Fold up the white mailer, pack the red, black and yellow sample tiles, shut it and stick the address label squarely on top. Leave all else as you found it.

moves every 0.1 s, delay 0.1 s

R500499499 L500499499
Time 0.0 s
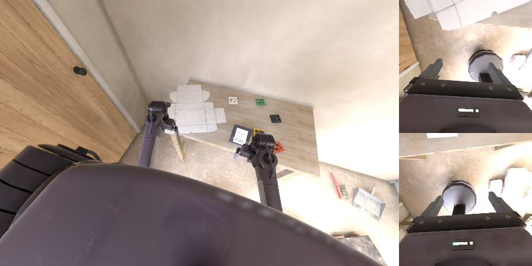C560 R562672307500600500594500466110e555623216 L453672350500600500594500466110e449623260

B502501501
B508503503
B515505505
B523508508
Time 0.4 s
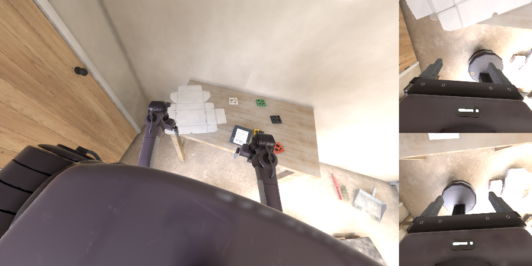C559 R562672307500600500594500466110e555623217 L453672351500600500594500466110e449623261

R500501502 B530510511
B535513513
B540515515
B545516516
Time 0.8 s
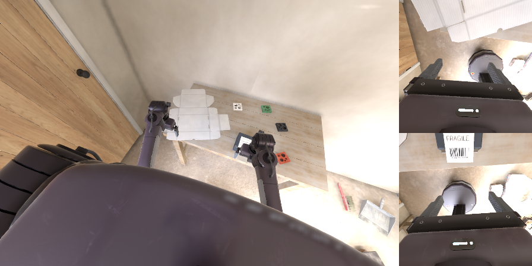C559 R562672307500600500594500466110e555623214 L453672351500600500594500466110e449623258

B548517517
B550518518
B551519519
B551519519
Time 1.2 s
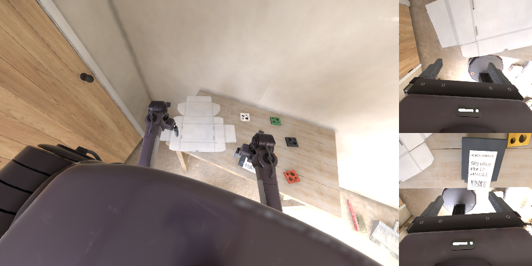C559 R562672307500600500594500466110e555623213 L453672351500600500594500466110e449623257

B550518518
B548517518
B545516517
B541514515
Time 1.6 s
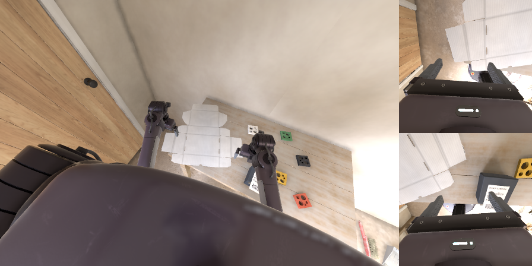C560 R562672306500600500594500466110e555623213 L453672350500600500594500466110e449623257

B536513513
B530511511
B523508508
B516505506
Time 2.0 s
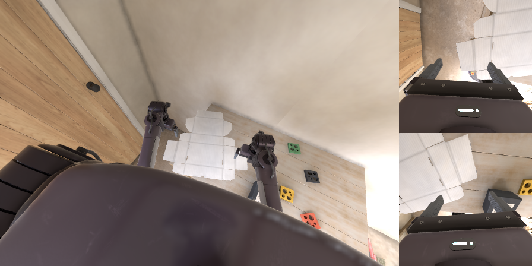C560 R562672306500600500594500466110e555623213 L453672349500600500594500466110e449623257

B509503503
hold
hold
hold
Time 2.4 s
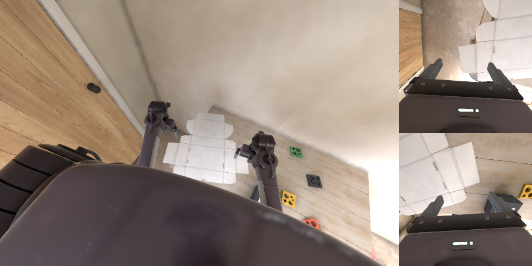C560 R562672306500600500594500466110e555623215 L453672349500600500594500466110e449623259

hold
hold
hold
R500499501501500500500
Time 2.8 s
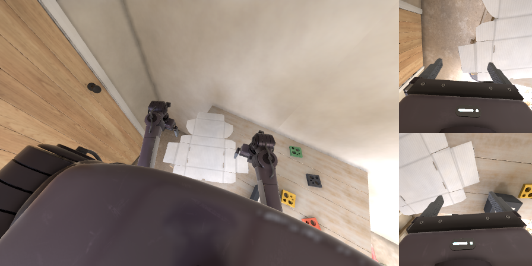C560 R562672307500600500594500466110e555623216 L453672350500600500594500466110e449623260

R499497507503499499500
R498495516506498497500
R496492526510497496500
R493489536513495495500
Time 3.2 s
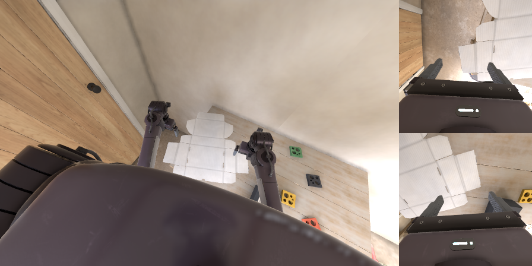C559 R562671312503600507595499468110e557623218 L453672350500600500594500466110e449623260

R488485544516494495500
R482481550520493496500e514497519
R474478553522491498500e518495520
R466475552523488500500e520494523 L500499498
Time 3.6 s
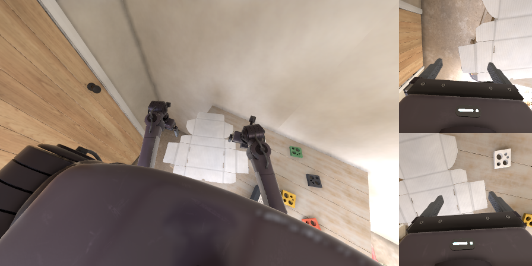C560 R555664333508594533597500477110e562622224 L453672350500600500594500466110e449623260

R458473549523486502500e520492524
R450474542522484506500e522489525
R444478531519481509500e524486526
R441484517514479511500e524484527
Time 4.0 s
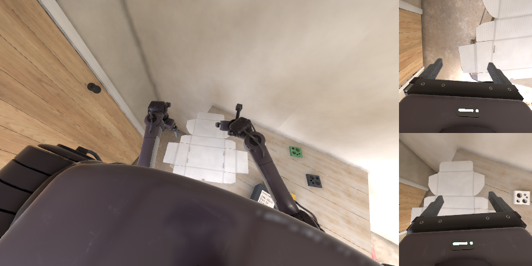C560 R535653354493578562600509501110e572619235 L453672350500600500594500466110e449623259

R442493503508478513500e525481527
R447504489500478514500e524477529
R457515478492479513500e521474532
R472524475486483509500e516471535
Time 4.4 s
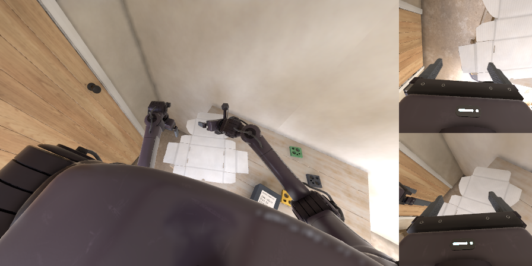C560 R511652354459569559591526533110e582610247 L453672350500600500594500466110e449623259

R489529478482489504500e510468537
R505529482480494499500e504466537
R519527486480497496500e501465535
R531523490480501493500e499464532
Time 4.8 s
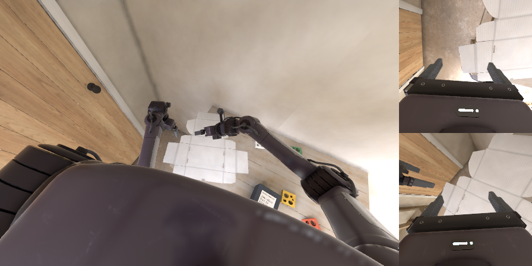C560 R508665345449580533585539536110e588597261 L453672350500600500594500466110e449623259

R541516493481505490500e496465529
R547509497483507489500e494466526
R552502501485509489500e494467522
R553496504488511489500e494469519
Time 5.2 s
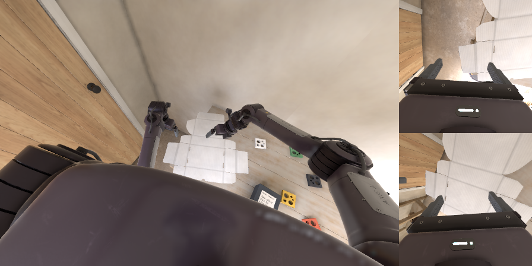C560 R527672344464592512592534518110e587582273 L453672350500600500594500466110e449623259

R552490506490512489500e493471516
R547487507492511489500e491475512
R541485507494510491500e491478511
R534486505496509493500e493484509
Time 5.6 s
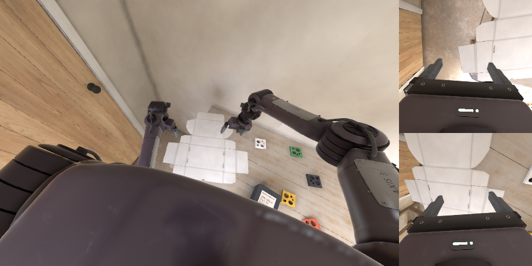C560 R549667347480598504598520498110e586569280 L453672350500600500594500466110e449623259

R525487504498508494500e494489507
R516491501499505496500e495493505
R508495500499502498500
hold
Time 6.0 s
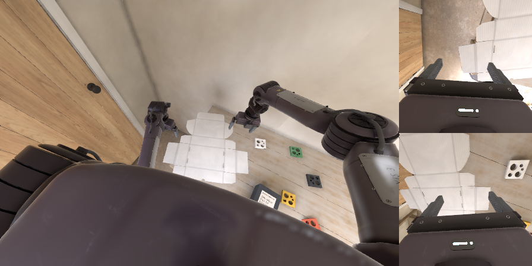C560 R558663349488599502598512487110e585563282 L453672350500600500594500466110e449623259

hold
hold
hold
R500499497
R500499496
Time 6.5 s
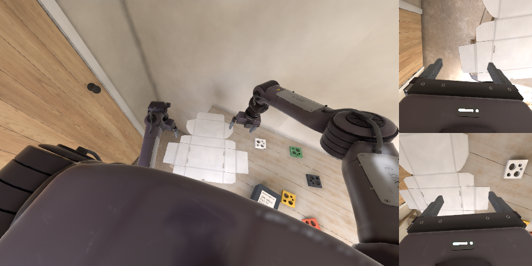C560 R559663349488599501598512487110e584563282 L453672350500600500594500466110e449623259

R501498496
hold
R500499497
hold
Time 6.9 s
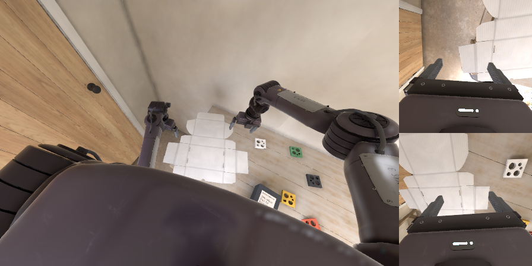C560 R559663349488599501598512487110e585563282 L453672350500600500594500466110e449623259

hold
L501499500
L503497504502500501500
L507493512505500501500
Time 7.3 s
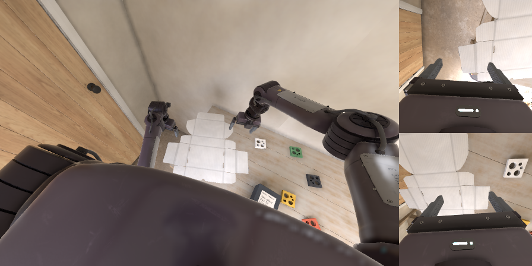C560 R559663348488599501598512487110e586563282 L453672350500600500594500466110e449623259

L512488521508501502500
L517484530512501502500
L523480536515501501500
L531475540517502500500
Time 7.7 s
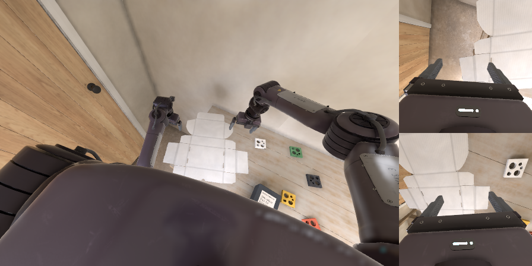C560 R559663348488599501598512487110e586563282 L459667361497599515594508466110e447623263

L539470541519503499500e490495526
L546468540520504497500e486493528
L552468534520506494500e486491529
L558469527519507491500e486489530
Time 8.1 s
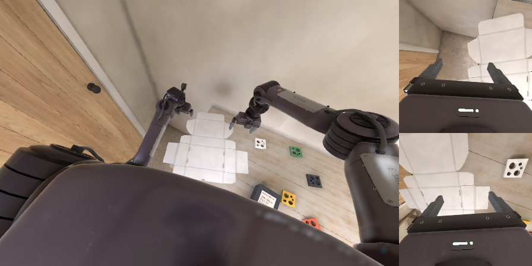C560 R559663348488599501598512487110e586563282 L477654379501591542592515464110e442620273

L561472518516509489500e485486531
L561478507512510488500e485483532
L556487496507511488500e484481533
L547497488501512489500e484478533
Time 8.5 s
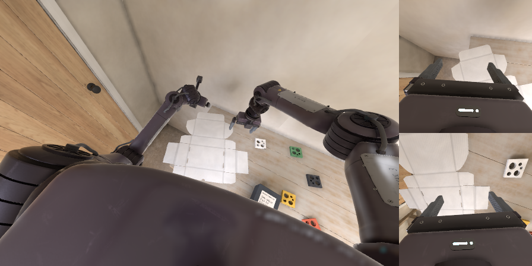C560 R558663348488599501598512487110e586563281 L503644386521578559589510455110e435614285

L534506481495511490500e484474532
L518515477490508493500e484471531
L499522476485505497500e484470529
L482525476481501500500e485469526
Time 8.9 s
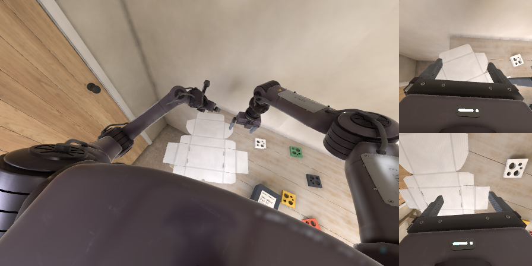C560 R558663348488599501598512487110e586563281 L516648378538579548582495443110e426604298

L467525478480497503500e485469522
L455522480479493505500e486470518
L448518481479490507500e488471515
L446514482480487508500e489474512
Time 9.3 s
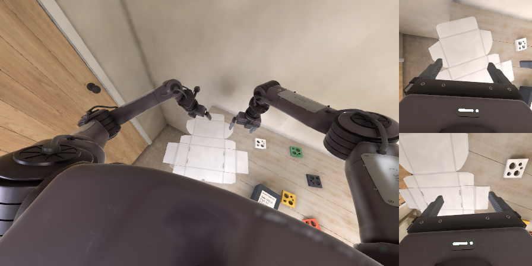C560 R559663348488599501598512487110e586563281 L500659370531592524587483453110e418591307

L448509483482486508500e491478509
R501499498 L452505484485486508500e493481507
L459502487488488507500e495484506
L469500489491490506500e498489505
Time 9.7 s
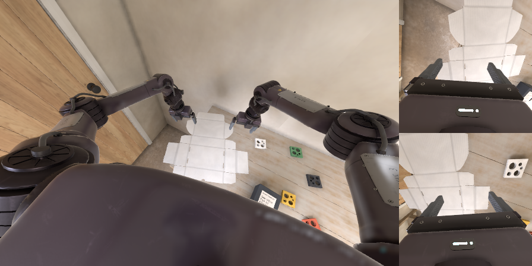C560 R559663348488599501598512487110e586563281 L478663363517598505596484477110e412580311

L479499492494493504500e500493504
L489499495496496502500
L496499497
L500499498
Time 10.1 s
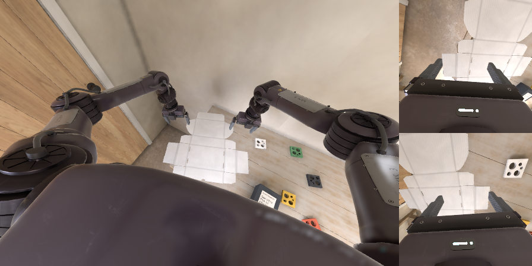C560 R559662348488599501598512487110e586563281 L470663361513599498598487487110e410576311

hold
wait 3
L501498497
hold
L501498497
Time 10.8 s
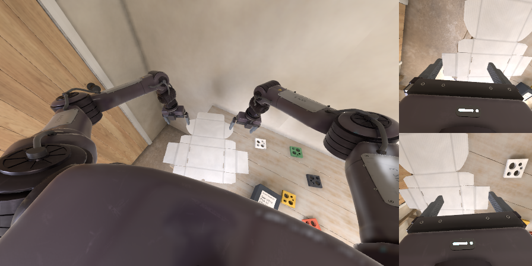C560 R559662348488599501598512487110e586563281 L470663360513599498598487487110e410576311

hold
hold
hold
R500503498e496504502 L501503499e504504502
R500509498e496510502 L501509499e504510502
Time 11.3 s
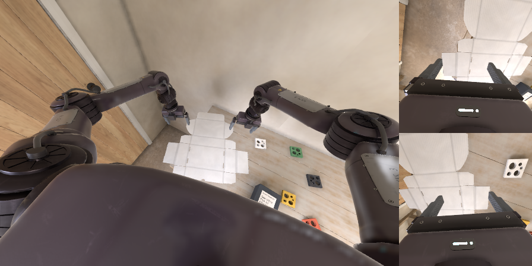C560 R559662348488599501598512487110e586563281 L470662360512599498598487487110e410576311

R501515498e496518501 L500515499e504517502
R501520498e495523501 L500520499e504522502
R501526498e494526502 L501525498e505525501
R500526498e494526502 L501526498e505525501
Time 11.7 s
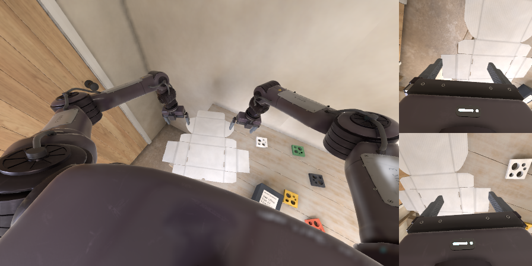C560 R559663348488599501598512487110e586563281 L470663360512599498598487487110e410576311

R500522497e495523502 L500522498e504523502
R501520498e496522501 L500520498e504522502
R501520498e496523501 L500520498e504522502
R500520498e496523501 L501520498e504522502
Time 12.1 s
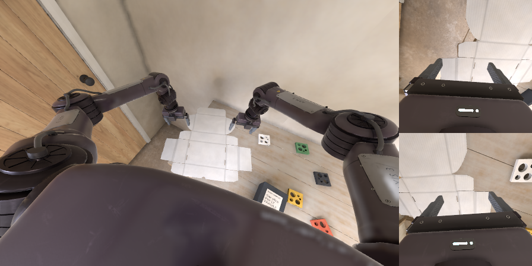C560 R559664348488599501598512487110e585563281 L470664360512599498598487487110e410577311

R501520498e496523502 L501520499e504522502
R501520498e496522502 L500519499e504522502
R500518498e497521501 L500518499e503521502
R500513498e499518501 L500513498e502519502
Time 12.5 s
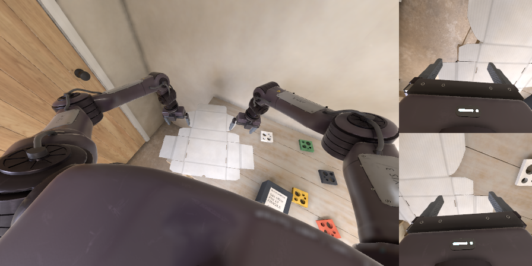C560 R559664348488599501598512487110e585563282 L470664360512599498598487487110e410577311

R501507498 L500506498e503512502
R501501498
hold
hold
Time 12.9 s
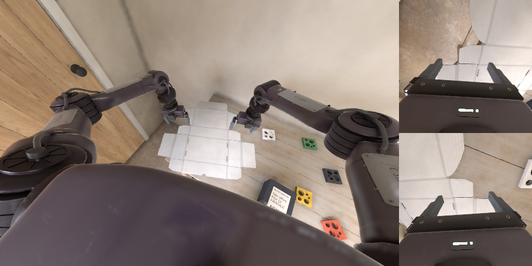C560 R559662348488599501598512487110e586562281 L470662360513599498598487487110e410576311

R500500498 L501500499
R500500498500500500460 L501499499500500500460
R500502498500500500460 L501501499500500500460
R500505497500500500460 L500505498501500501460
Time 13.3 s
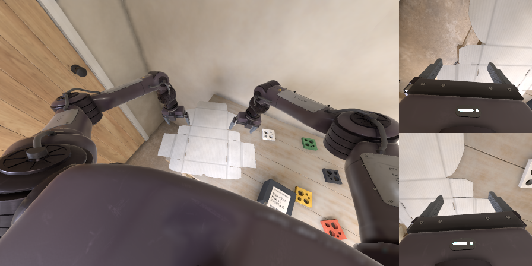C560 R559663348488599501598512487110e586563282 L470663360513599498598487487110e410576311

R500509497 L500510497
R501513497 L501513497500500500460
R501516496501500500460 L500515498500500500462
R500516496501500500460 L501516498
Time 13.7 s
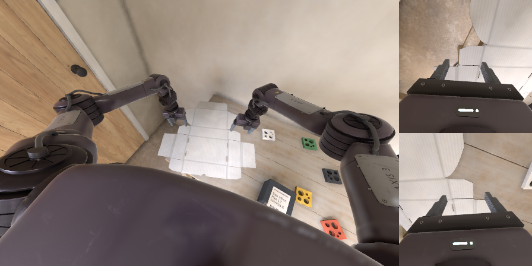C560 R559667348488599501598512487084e584565282 L470667360512599498598488487070e411578311

R501516496 L501516497
R501515497 L500515497
R500515497 L500515497
R500514497 L501514498
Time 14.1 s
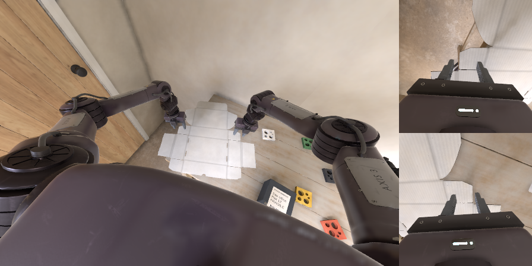C560 R559674347488599502598512487044e582569281 L470674359512599498598488487048e412581310

R499512498 L501512498
R500509498 L501509499
R500507498 L501505499
hold
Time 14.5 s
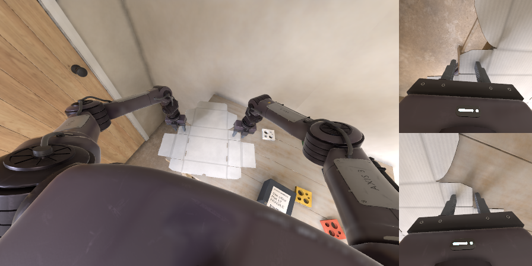C560 R559679348489599502598511487044e579572283 L470680360512599499598488487045e415583311

hold
hold
R495504499500500500500 L507500499500500502500
R490502500500501499500 L512498499500500503500
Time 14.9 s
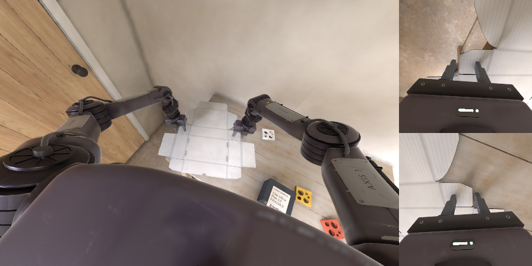C559 R559679348490599502599510487044e578573283 L470680360512599499598487487045e415583312

R488501500 L513498498
R486500500500499501500 L509498498501500502500
R487495499500499501500 L508493498501501502500
R487489499501499501500 L508489497
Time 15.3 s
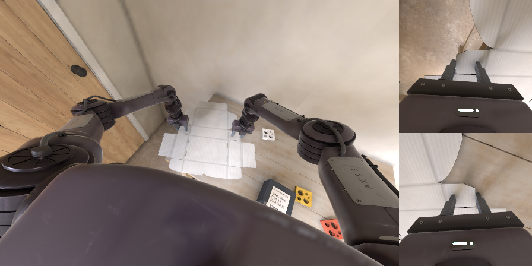C560 R557679348494600501599506485048e574572283 L473679359508600499599492487046e417583312

R489486499501499501500 L511485497500500500500
R489485498500499501500 L512483497500500500500
R488486498500499501507 L513484497501500500500
R490490498 L510489498500501499507
